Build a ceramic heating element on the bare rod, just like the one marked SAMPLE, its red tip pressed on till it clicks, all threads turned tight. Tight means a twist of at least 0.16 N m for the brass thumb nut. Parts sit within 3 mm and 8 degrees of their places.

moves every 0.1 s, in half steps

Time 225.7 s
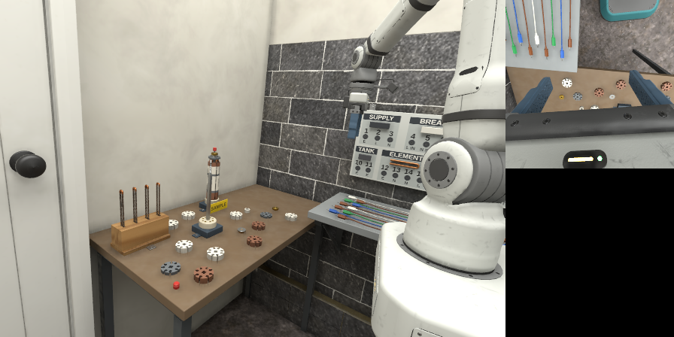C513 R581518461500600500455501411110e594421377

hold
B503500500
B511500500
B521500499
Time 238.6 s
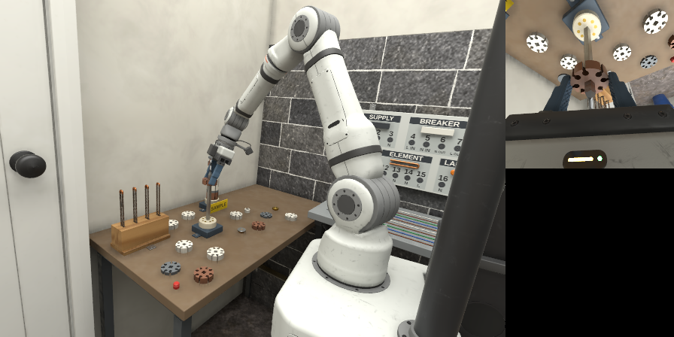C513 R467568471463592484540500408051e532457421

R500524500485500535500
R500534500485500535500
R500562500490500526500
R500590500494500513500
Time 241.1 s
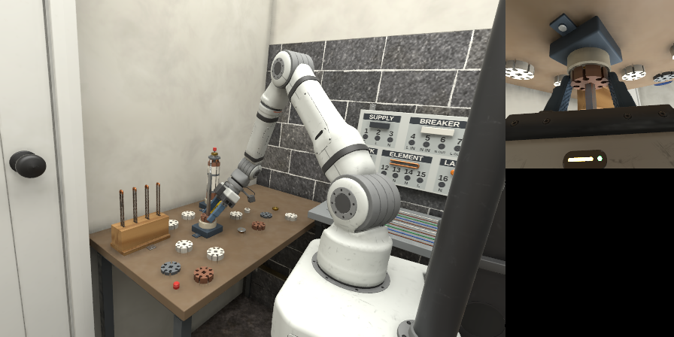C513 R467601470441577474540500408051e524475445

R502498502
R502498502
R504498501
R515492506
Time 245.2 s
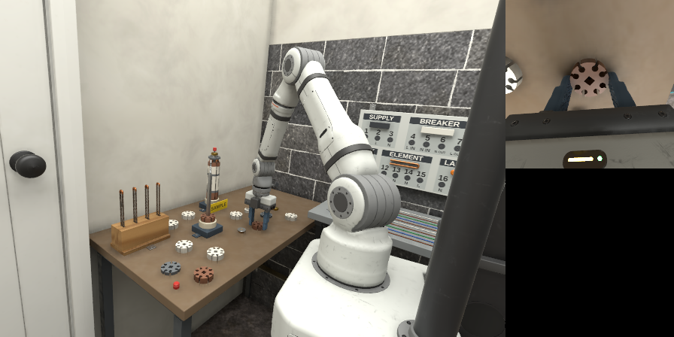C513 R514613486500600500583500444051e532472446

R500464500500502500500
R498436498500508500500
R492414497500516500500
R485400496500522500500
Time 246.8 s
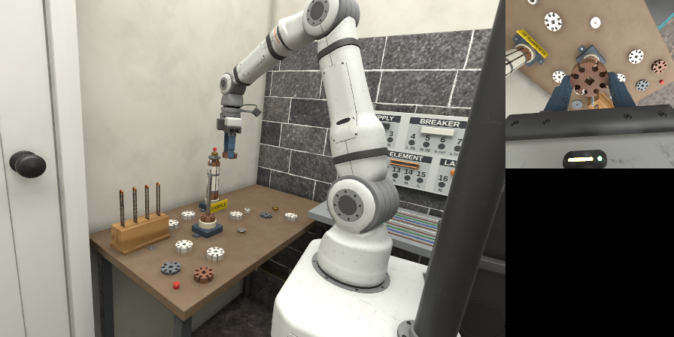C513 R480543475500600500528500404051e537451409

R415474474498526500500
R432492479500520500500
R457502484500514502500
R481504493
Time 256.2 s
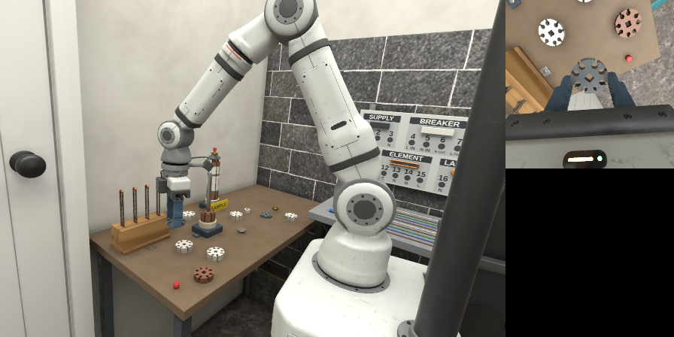C513 R453579417499600499550500414050e517455396

R510408543500514498500
R511412549500514500500
R514416555502516500500
R515424564502516500500
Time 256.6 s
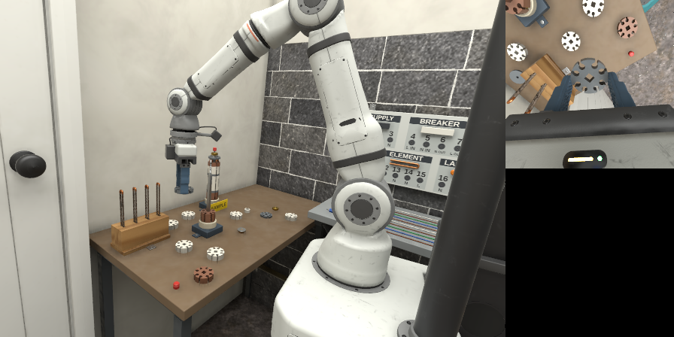C513 R456559427499600500540500408050e528450396

R517432574500516500500
R520442582500516498500
R523454588500516498500
R523466592500516500500
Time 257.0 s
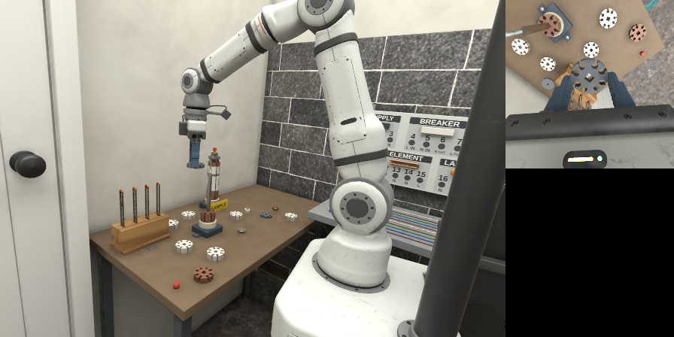C513 R460546445500600499529499404050e532450400

R524476596502516500500
R524484596502516500500
R521492592500514500500
R517496572500510500500
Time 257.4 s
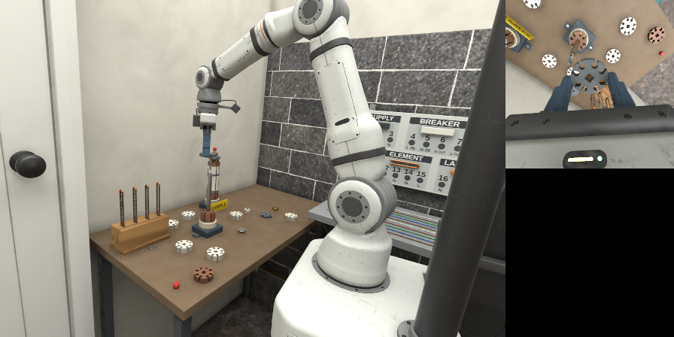C513 R465542465499600499517499401050e531452408

R513500545502508500500
R505500520
R501500506
hold
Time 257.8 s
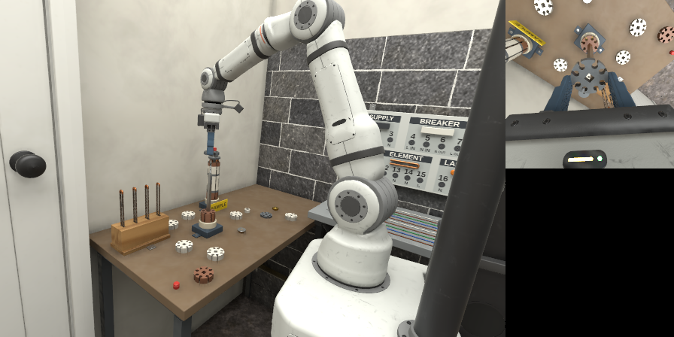C513 R467542472500600500514500401050e530453411

hold
R500510498500498500507
R499522496
R499530496
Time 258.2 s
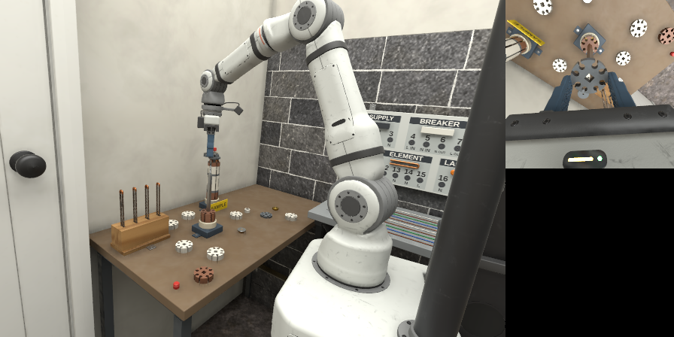C513 R467545471500600500515500401050e530453411

R499534496
R500546498
R500556500
R500554500
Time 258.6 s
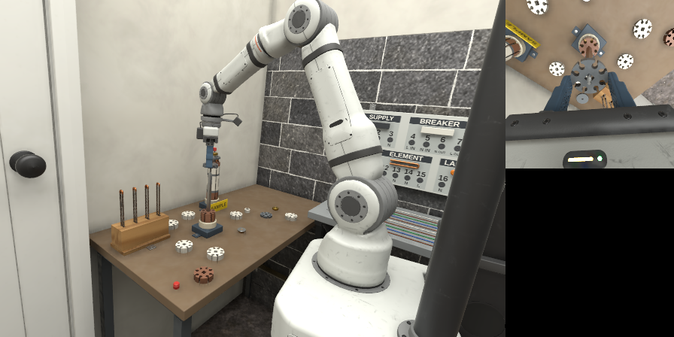C513 R467555471500600500515500401051e527455413

R500544500
R502538500499500508500
R500534500496500517500
R500524498496500527500
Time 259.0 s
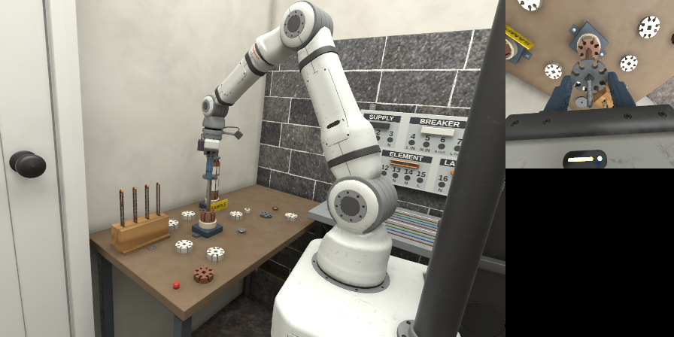C513 R467564471494600499515499401051e526456416

R500516498495500533500
R500510498495500537500
R498512498493500535500
R500512498493500535500
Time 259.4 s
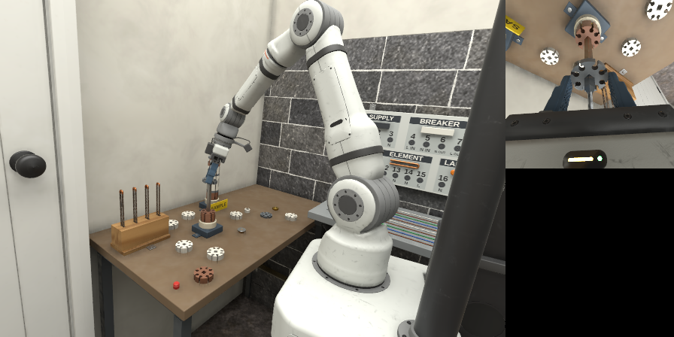C513 R467567471468595495515500401051e532455417

R500514498495500535500
R500516498495500535500
R500524498495500533500
R500546498496500527500
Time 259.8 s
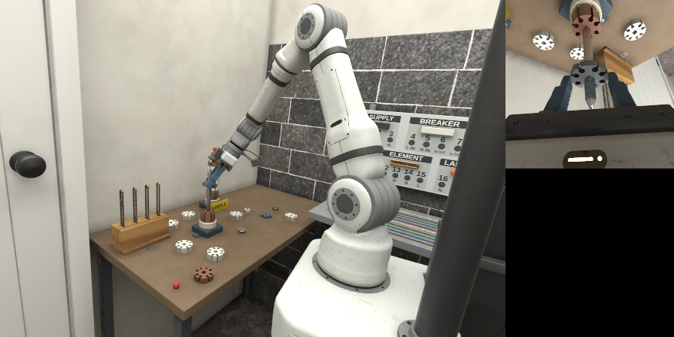C513 R467570471444583492515500401051e535455421

R500570498497500521500
R498586498497500510500
R500584498499500504500
R500562498
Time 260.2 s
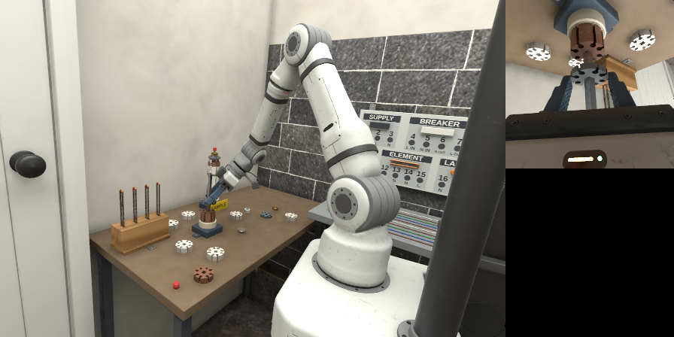C513 R467587471437577491514500401051e530463433

R500538498
R500518498
R500510498
hold
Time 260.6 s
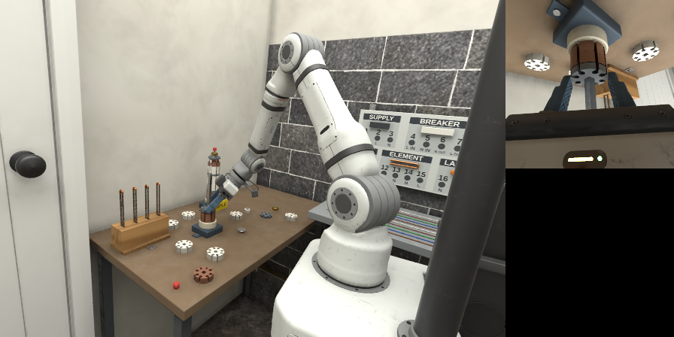C513 R467592471436577491514500401051e528466436

hold
hold
R500500500498500500517
R502500500
R502498500
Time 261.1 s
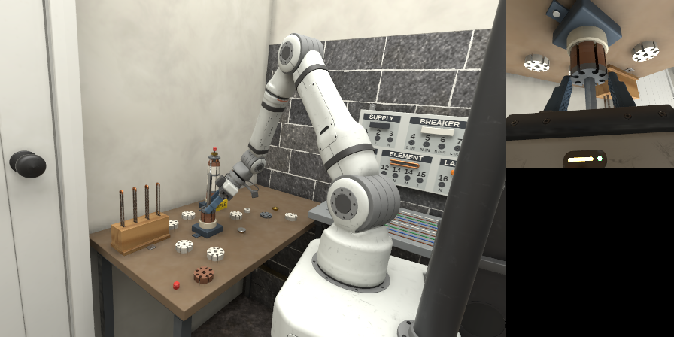C513 R467592471436577490514499401051e528467436

R504496499
R514490502
R530482500502500498500
R547470479503498492500
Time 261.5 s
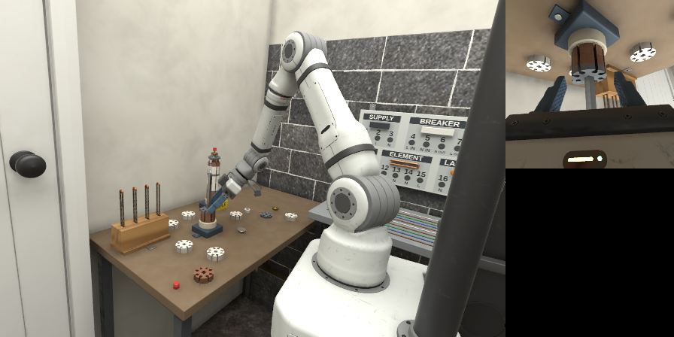C513 R470590471437577491514500401068e530465435

R554464456503496481500
R533478435504496471500
R503500425505496465500
R479520426505496463500
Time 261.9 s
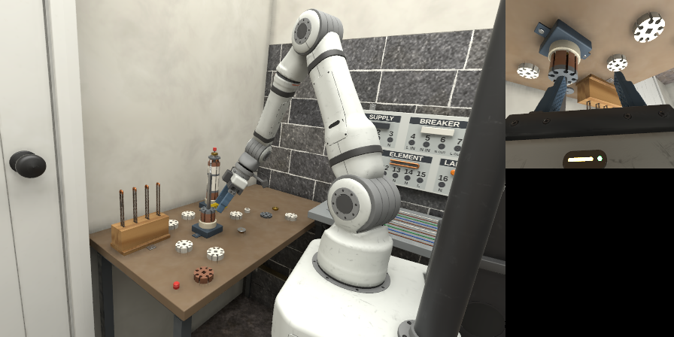C513 R477586458453588492517500401068e533456422

R464532434507496463500
R452542446507494463500
R441550452507496463500
R435556459507496463500
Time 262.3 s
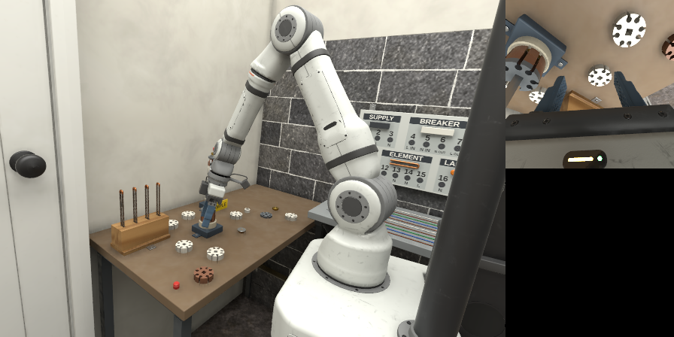C513 R467595446479598495520500402068e519460416

R434556463507496465500
R448546473506498473500
R467530483506498483500
R487512492
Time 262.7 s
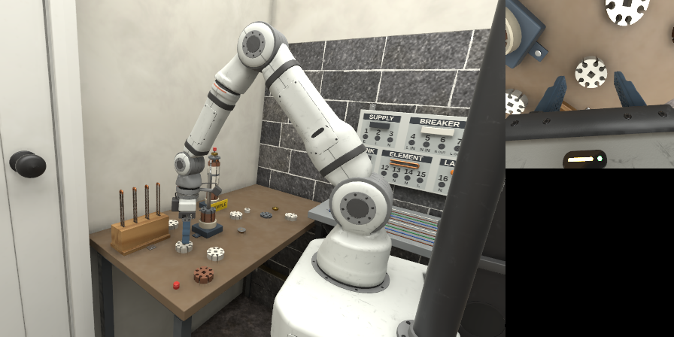C513 R455605440499600500523500403068e502469414

R495502497500500498500
R500500500
hold
hold
hold
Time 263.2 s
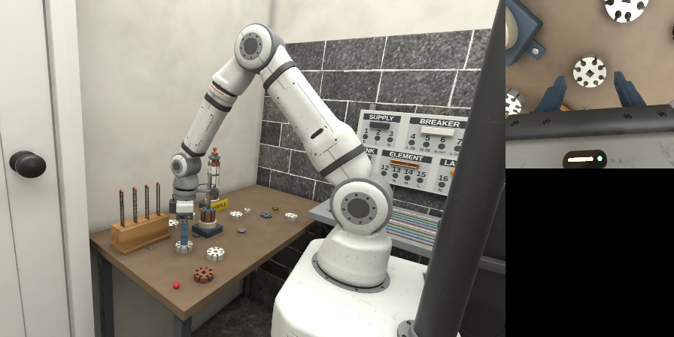C513 R454605439500600500523499403068e501470414

R498510500
R496522499500500502500
R496530499
R498528500
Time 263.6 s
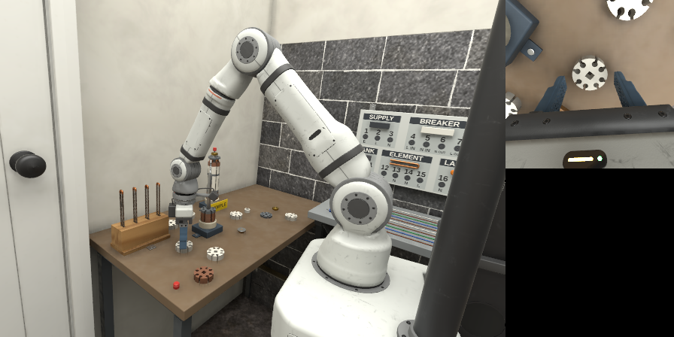C513 R454609439500600500523500403068e499472415

R500522500
R500514500
hold
hold
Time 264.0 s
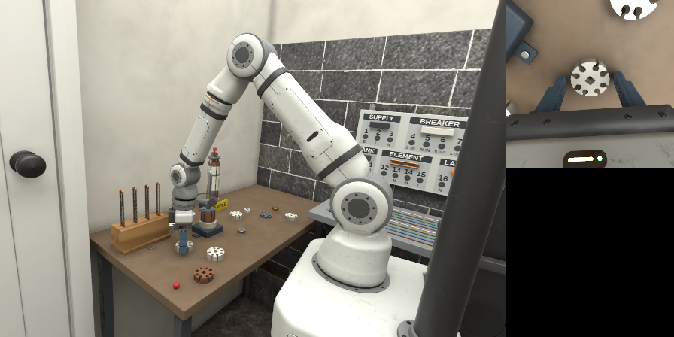C513 R454613439500600500523500403068e497475416

hold
R502500500500500500475
hold
hold
hold
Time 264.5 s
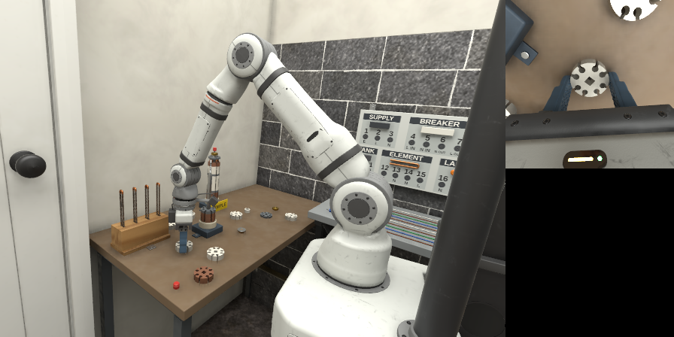C513 R454613439500600500523500403051e497474416

hold
hold
hold
R500500500500500500490
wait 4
R500484500
R500462500
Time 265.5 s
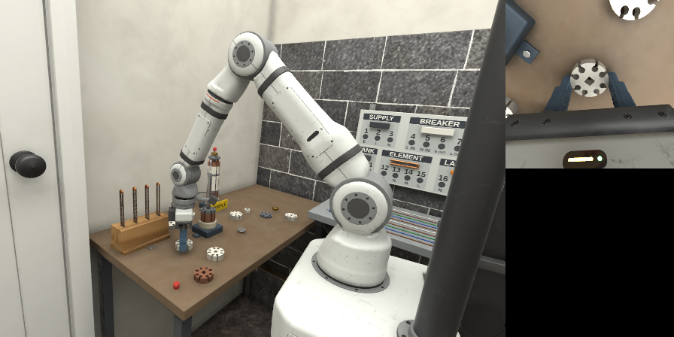C513 R454610439500600500523500403051e498474416

R502434502500502500500
R503410506
R503398510500502500500
R506396513500502500500
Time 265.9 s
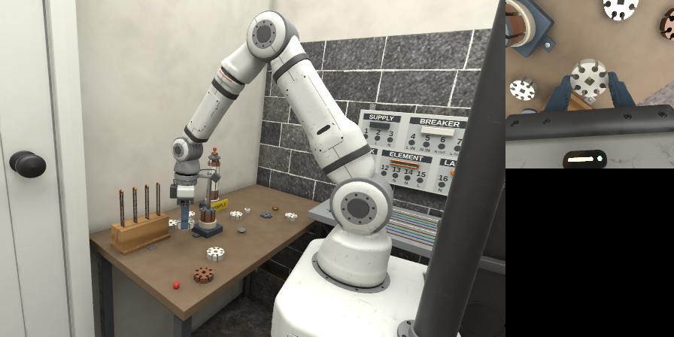C513 R454591441499600500521500402051e508464411

R507398517500504498500
R509400521
R510402529500504500500
R513404533
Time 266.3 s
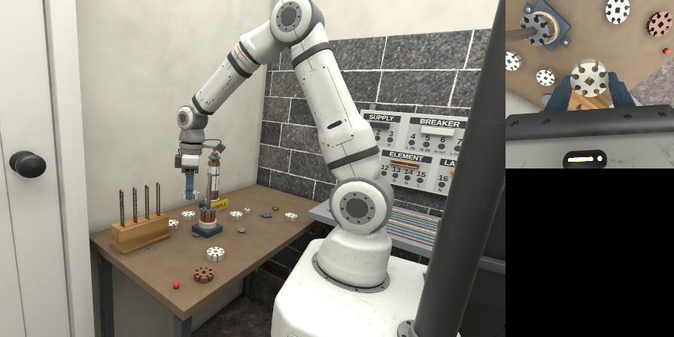C513 R457569446499600500518500402051e519456407

R516406538500502500500
R518408544500504498500
R522414551
R523420559500502500500
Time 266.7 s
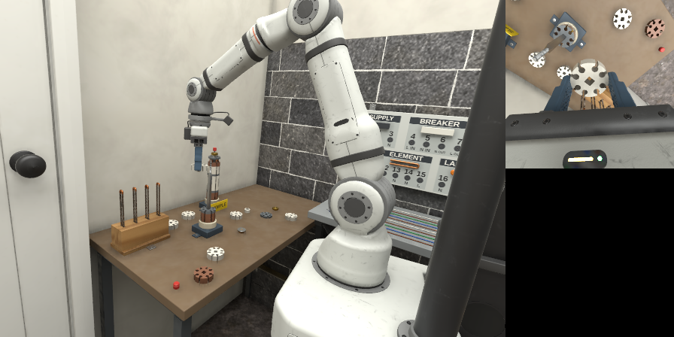C513 R461550456500600500516500401051e528452405

R528434569500504500500
R529450573500504500500
R523476559
R516498540502502500500
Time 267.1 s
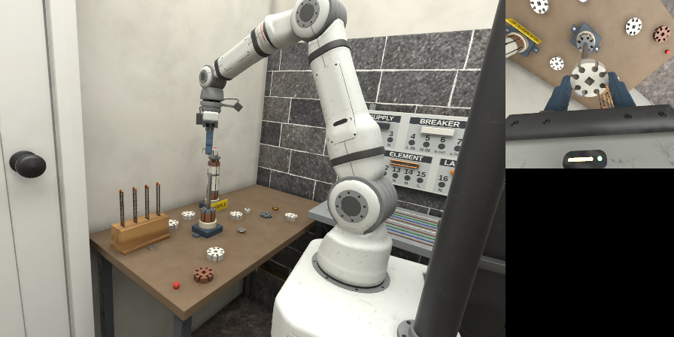C513 R466541470500600499514499401051e531452409

R509504521502502500500
hold
hold
hold
R500512498500500500507
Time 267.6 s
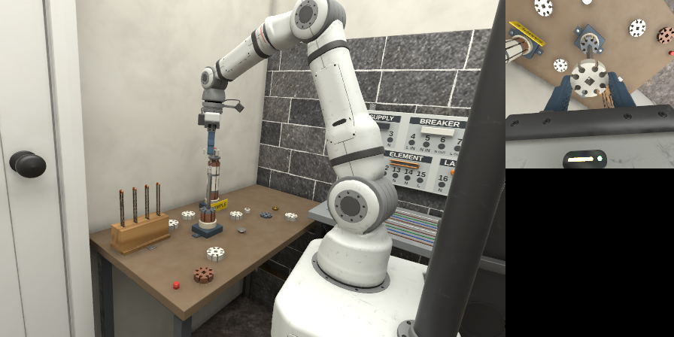C513 R467542471500600500513500401051e531453410

R500522498
R498530498
R500534498
R500548498
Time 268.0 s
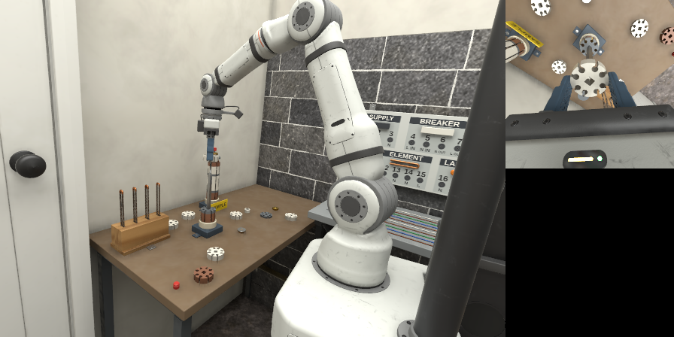C513 R467548471500600500514500401051e529454412

R500556500
R500554500
R500544500
R502540500499500504500
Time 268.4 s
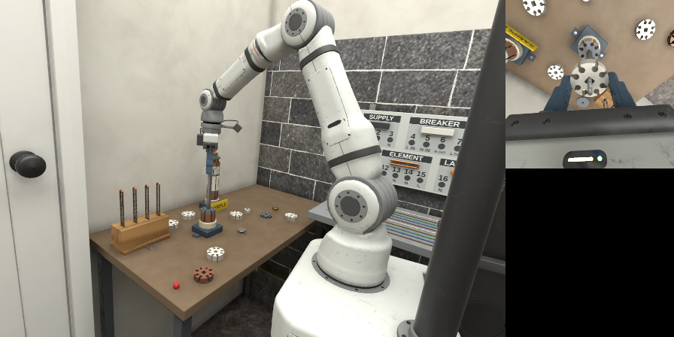C513 R467559471500600500514500401051e526456415

R500540500497500510500
R498532498497500523500
R498518498497500533500
R498510498495500535506
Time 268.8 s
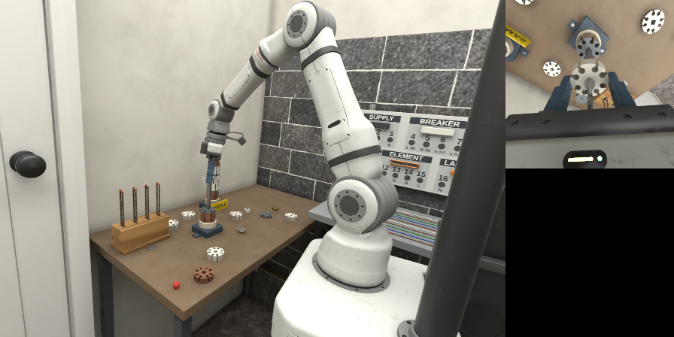C513 R467566471484599498514500401051e529455416

R496514499495500535500
R496516499495500535500
R496514499495500535500
R496514499495500535500
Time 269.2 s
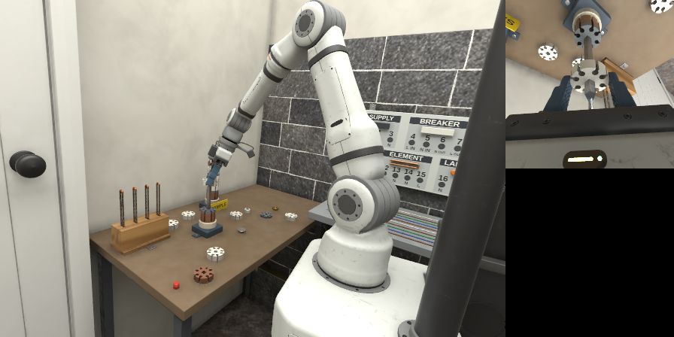C513 R467568471459591494514500401051e533455418

R498520498495500535500
R498536498495500533500
R498556498496500529500
R498574500496500517500
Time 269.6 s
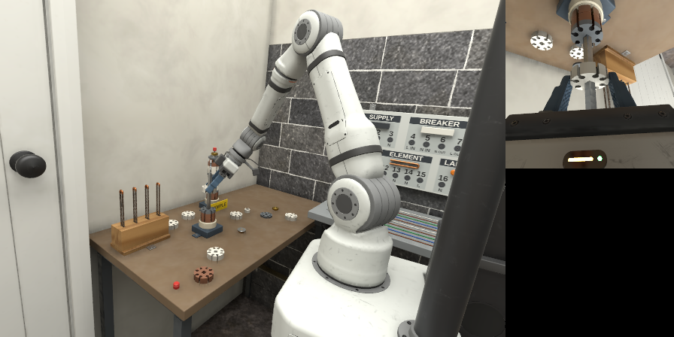C513 R466576471438578492514500401051e534458425

R498578500
R498562500
R498538500
R498518500
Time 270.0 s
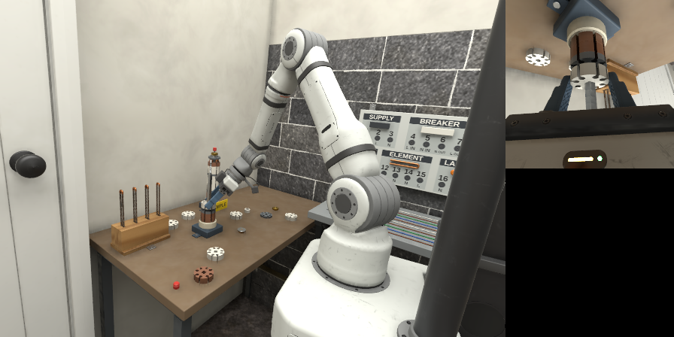C513 R466589471436577491513500401051e529465434

R498510500
hold
hold
R500500500500500500517
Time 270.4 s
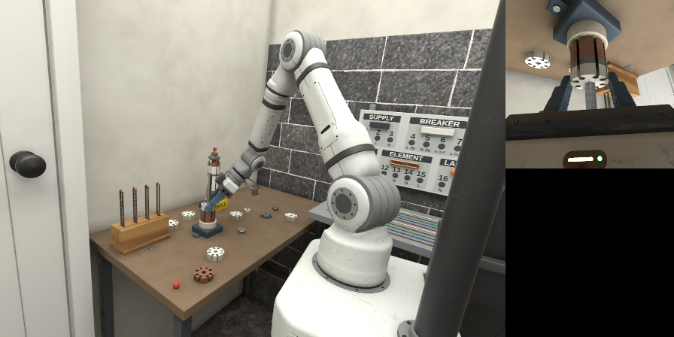C513 R466590471437577491514500401051e528465435

hold
R502500500
R504496501
R514490502
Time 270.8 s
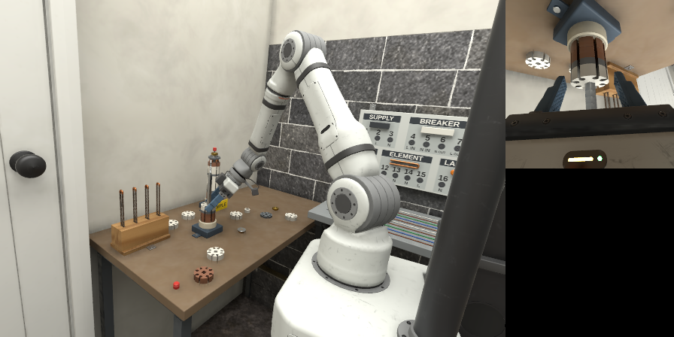C513 R467590471437577491514500401068e529465435

R531486502500498500500
R555486492501492494500
R572492481502486486500
R566508466505480479500
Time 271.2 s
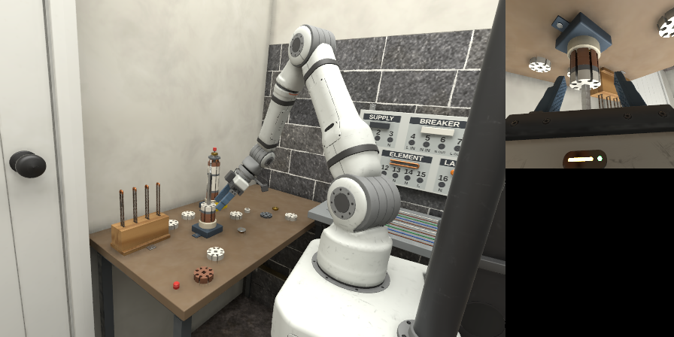C513 R478588469441580488519500402068e535461432

R550524456507476477500
R533532449506474475500
R523532448508474473500
R514528445510474474500
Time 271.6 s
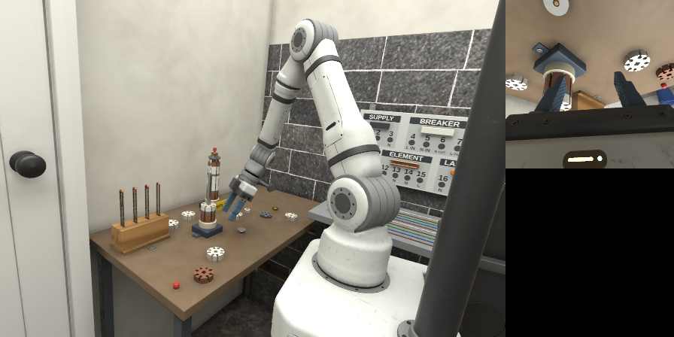C513 R486594459459590484537500407068e533460429

R506526447511474476500
R500526445513474476500
R494526444513474476500
R488524443515474478500
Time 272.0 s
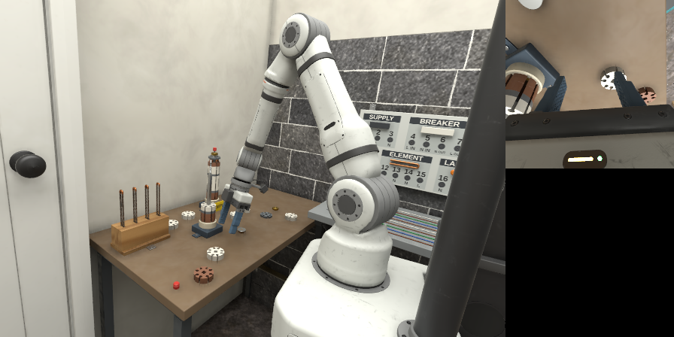C513 R486599447479597486554500416068e526459423

R484524444515474478500
R480522444515476480500
R478520449516476482500
R484514460512482486500
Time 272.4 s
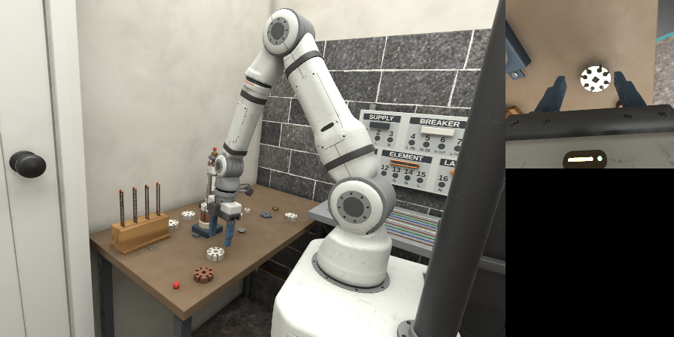C513 R482604435496600496569500428068e515461415

R488510473509488493500
R494504489506494497500
hold
hold
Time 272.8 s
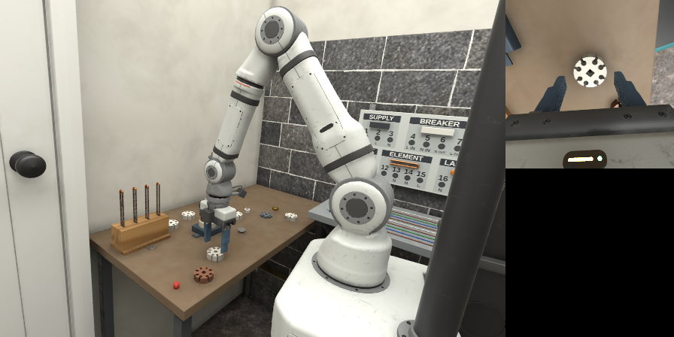C513 R480605432499600500573501432068e512462412

R500500500
hold
R500506498500500498500
R500516498
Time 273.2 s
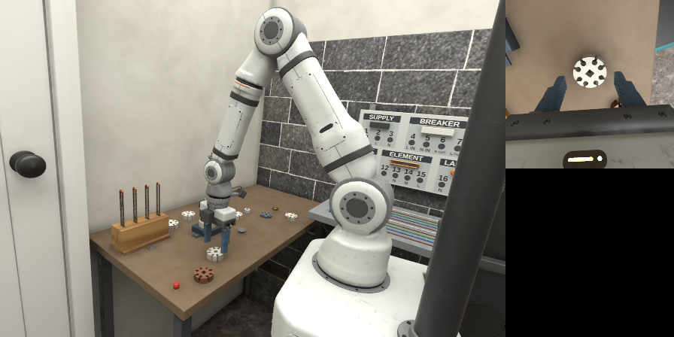C513 R480606431500600500573500432068e512462412

R499524496498500498500
R500528498
R500524500
R500518500
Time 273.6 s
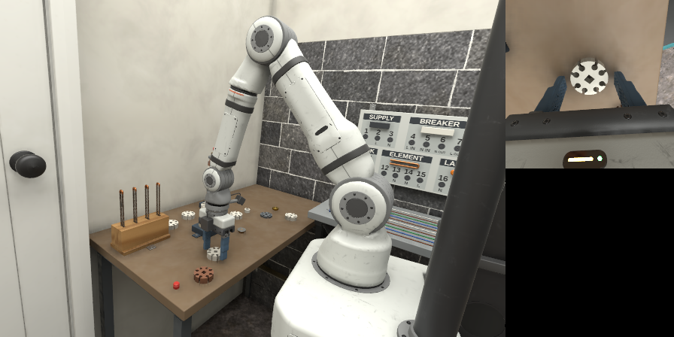C513 R480612431501600499573499432068e507466414

R500510500
hold
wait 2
R500498500500500500475
hold
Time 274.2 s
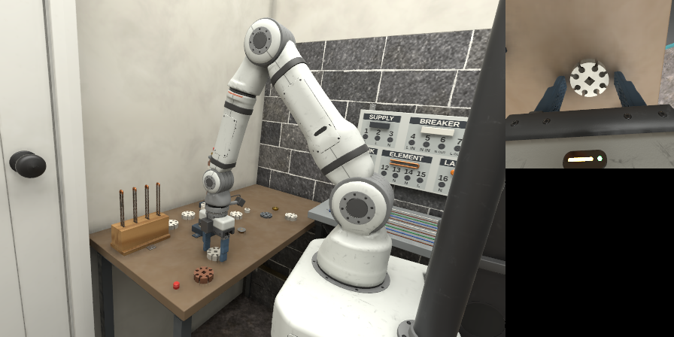C513 R480613431501600499573499432068e506466415

R500500500
hold
hold
hold
hold
R500500500500500500490
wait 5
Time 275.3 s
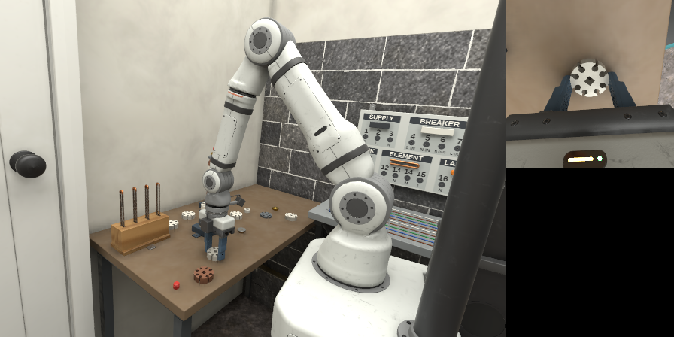C513 R480613431501600499573499432051e506466415

R500482500
R500460500500502500500
R501430504500510500500
R497406508500516500500
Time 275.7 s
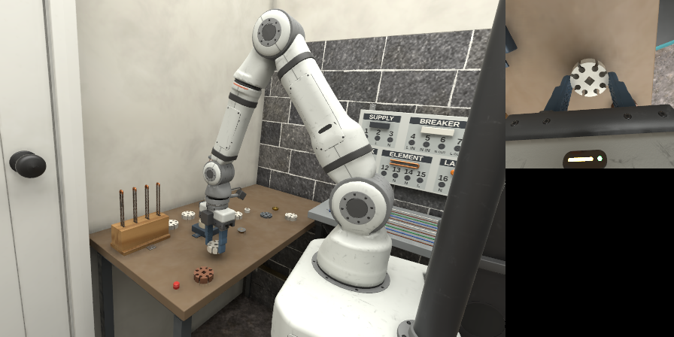C513 R479604431501600499571499429051e513461411

R494394513500520500500
R492394517500522500500
R492396525500524498500
R490398532500524498500
